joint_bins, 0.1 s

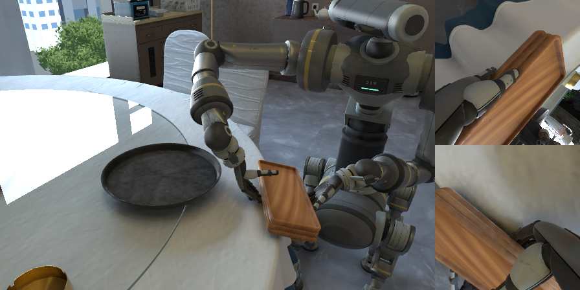R joints -44 122 50 101 -46 57 -98, 584 -180 21, -40 87 -28, 13 -25 -96, 81, tips 13 -11 103, 18 91 104, 2 89 105, -10 90 102, -24 88 86. L joints 18 6 -35 126 20 -36 145, 533 -96 19, 53 -76 38, -38 19 91, 42, tips 58 -73 73, 29 -124 77, 5 -132 82, -19 -125 78, -41 -105 68. Torso joints 118. Camera 1337 66 553, -78 -42 -46, -48 88 1

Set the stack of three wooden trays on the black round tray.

128 128 128 128 128 128 128 255 128 128 128 128 128 128 128 128 128 128 128 128 128 128 128 128 128 128 128 128 128 128 129 128 128 128 128 128 128 128 128 128 128 128 128 128 128 128 128
